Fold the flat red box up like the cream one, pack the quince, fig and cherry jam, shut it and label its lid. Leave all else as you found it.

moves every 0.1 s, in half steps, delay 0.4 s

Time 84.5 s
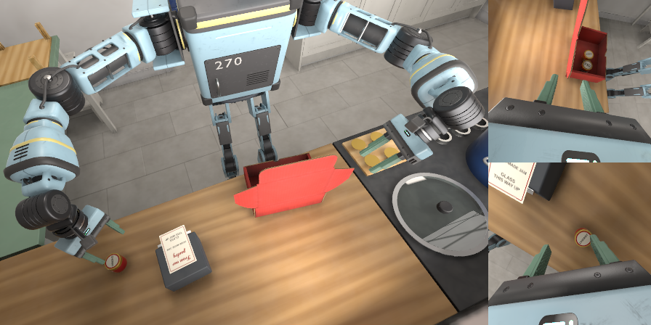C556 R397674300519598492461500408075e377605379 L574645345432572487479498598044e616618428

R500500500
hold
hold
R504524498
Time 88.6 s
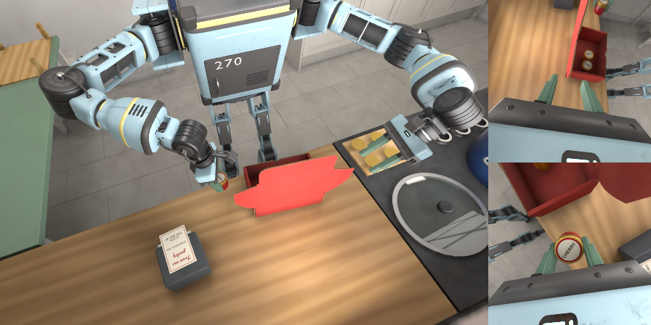C556 R476672348520598501505500400045e391598371 L574645345432572487479498598044e616619428

R560564504498492499500
R526586501
R506588500e520546499
R498568499
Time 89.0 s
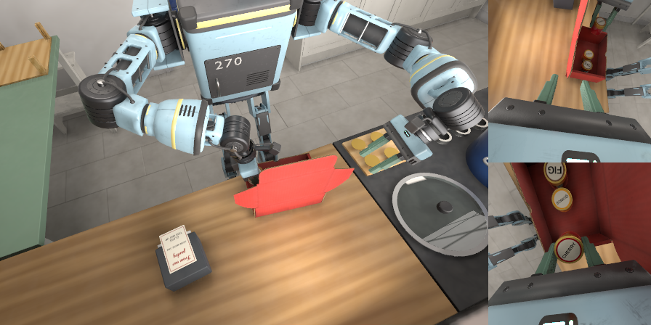C556 R503673353520598504518500402045e415599363 L574645345432572487479498598044e616619428

R498540499
R498518499
R499506502
hold
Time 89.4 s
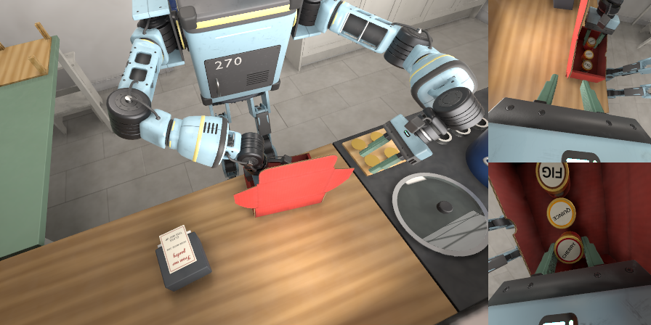C556 R508691353520598504520500402045e426609362 L574645345432572487479498598044e616618428

hold
R500500500
hold
hold
hold
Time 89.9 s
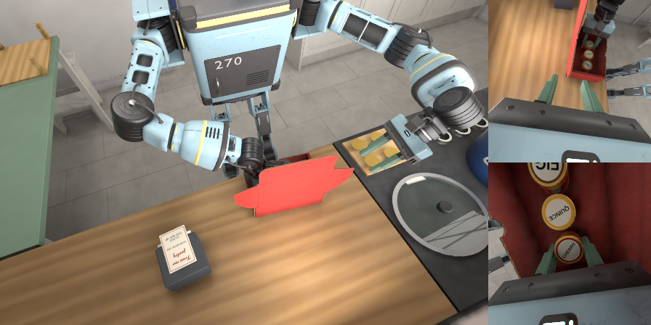C556 R508694353521598504520500402045e426612362 L574645345432572487479498598044e616618428

hold
R500500500500500500519
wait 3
R496484499
R489456498
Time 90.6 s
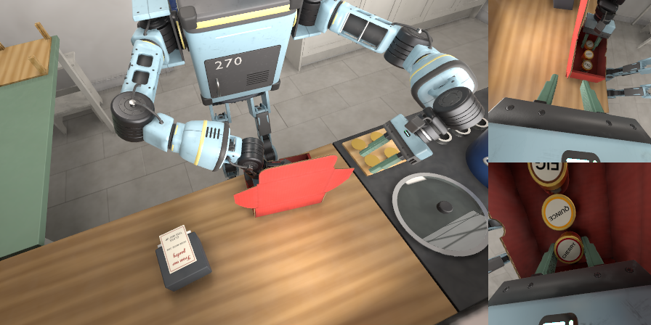C556 R508694353520598504520500402045e426612362 L574645345432572487479498598044e616618428

R477422496501500498500
R464398495503500497500e448444505
R444394491502500491500e420446513
R420412486503498481500e384468527
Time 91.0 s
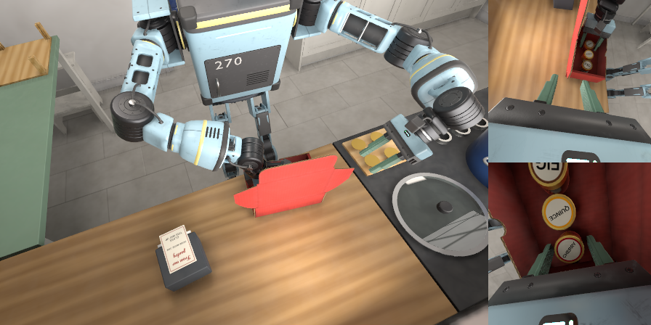C556 R508693353520598504520500402064e426611362 L574645345432572487479498598044e616619428

R402428481507498474500e365490539 L489512498
R401428477506500471500 L468530494
R417424468509500465500 L456548493
R444408446512500455500 L453546493
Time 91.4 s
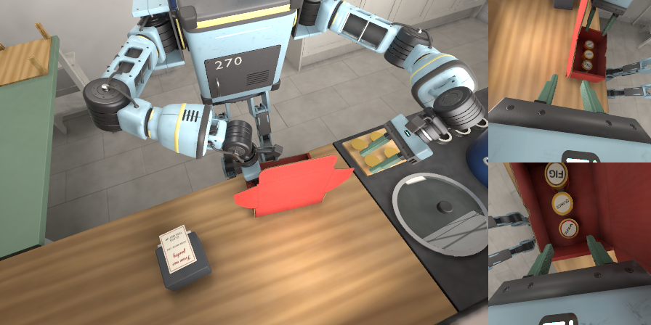C556 R500673351524597505520500402064e414601363 L574645345432572487479498598044e616618428

R475424422514500454500 L466536497
R504454400510500464500e519522487 L486520498
R531496413506500478500e550520470 L498504499
R552538455502500491500e553524469
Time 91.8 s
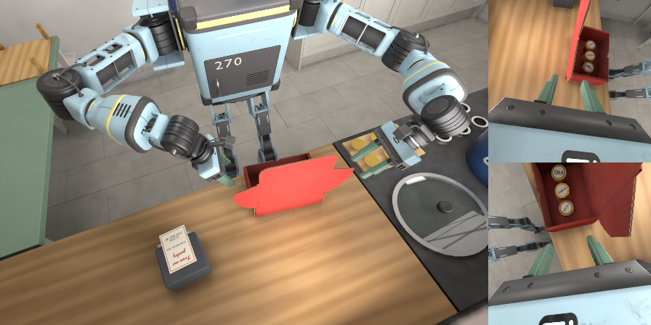C556 R479656346545589509521500402064e385600373 L568651344432572487479498598044e614622426

R557560489e544526477
R549558505e533524483
R530532505
R513518503
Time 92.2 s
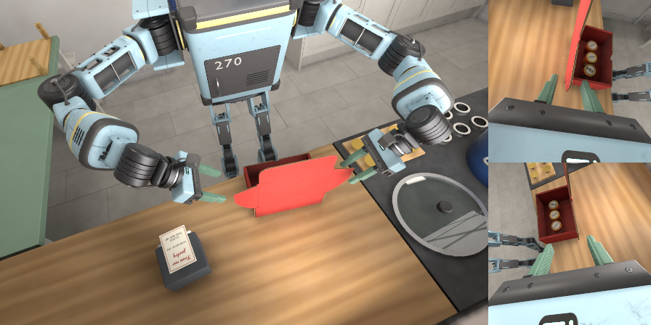C556 R478646328567573516521502402064e386605372 L564656343432572487479498598044e613624426

hold
hold
R502500501500500500460 L500502500500500500460
R502500501500500500460 L500502500500500500460
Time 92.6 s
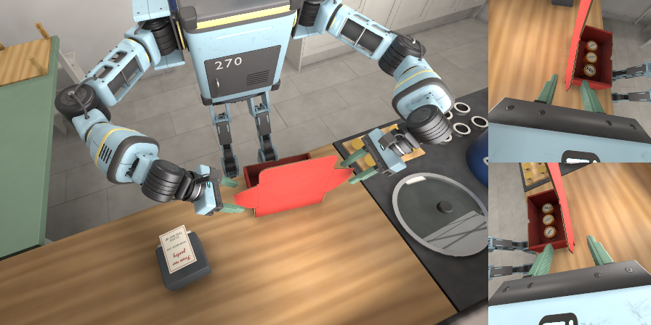C556 R488656327568572516521502402064e394610369 L564656343432572487479498598044e613624426

R500500500500500500460 L500500500500500500460
R500500500500500500460
R500500500500500500470
hold
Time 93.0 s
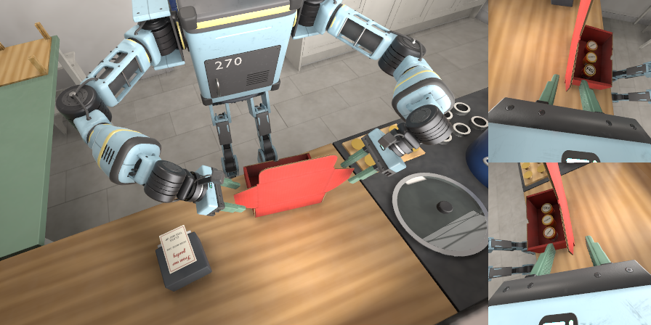C556 R489657327568572515521502402051e394610369 L564656343432572487479498598033e613624426

hold
hold
R499500502500502500500 L499500502500498500500
R499500507500514500500 L498500506499486502500
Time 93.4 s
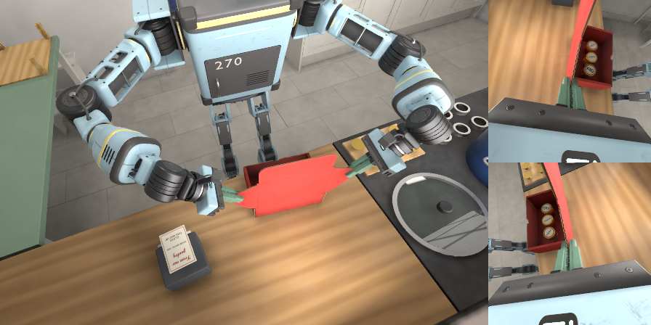C556 R489657327568572515521502402002e394610369 L564656343432572487479498598002e613624426

R499502513497528500500 L494500513497470500500
R499502520496542499500 L491500519494456500500e543496561
R500502524496550499500e458454524 L487500524494450500500
R501502520497546500500e476448516 L486498519496454502500
R503502515500540500500e489456509 L485498514499460502500
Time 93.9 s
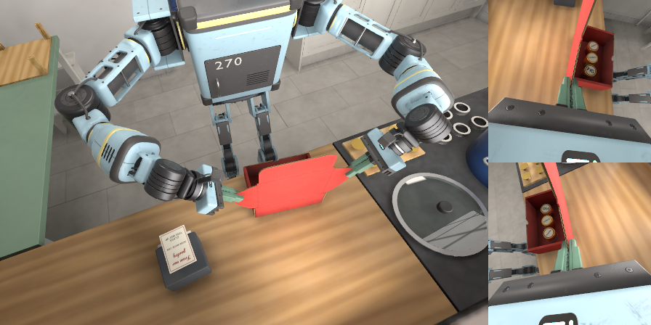C556 R489657327568572512516501401002e392610369 L564656344433572483475499597002e615624428

R504504514500536500500e496476505 L486498509499464502500
R507504514500536500500e500504500 L486498509497464503500
R509504514500538500500e501532496 L484500510497464503500e502516513
R509504514500540500500e507546492 L482498508497462503500e493536505
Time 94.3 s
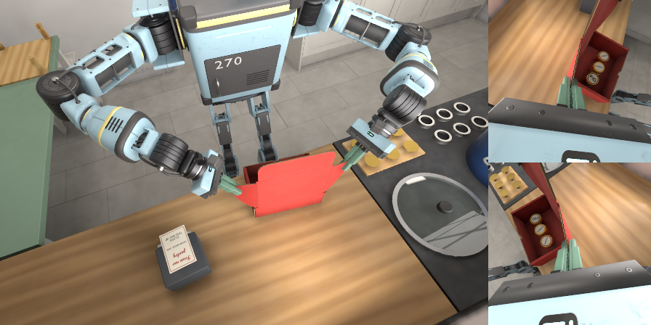C556 R488657332569571486483498402002e384602374 L562656348444572459443502582002e623623441

R512504510500544500500e520542486 L479500506497456503500e487542494
R515506507498550499500e539532476 L476500503497450503500e479538479
R518504507497554497500 L473500500495446503500
R520504504498556496500 L473500498495446503500
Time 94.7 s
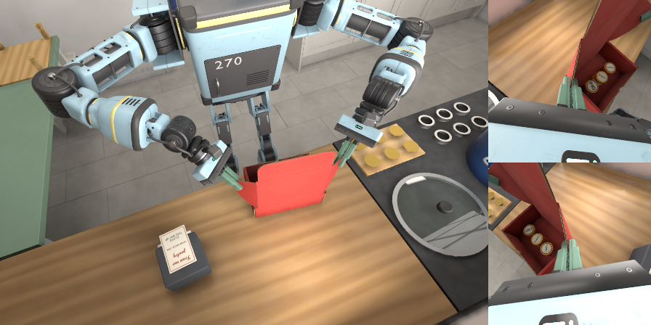C556 R489657335563570466455497411002e383602375 L559656351458571443422503562002e625623445

R521506500498556496500 L472500492496446505500
R521506497497554495500e588520468 L472500489495446506500
R520510496492552493500 L472502489489448504500
R517514496484546491500 L472508492482452503500e433538449
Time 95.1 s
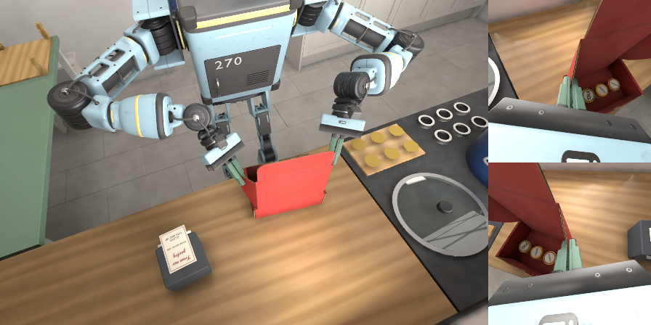C556 R492657338547568444425497433002e390610371 L555657352482568429404503527002e621632442

R509524502469532487500 L474518499467464501500e449542477
R502534504458520485500 L478528504454476498500e465550504
R496542507449508485500 L481536510447488494500e479554521
R493544505450502488500 L485536511448498489500e488548529
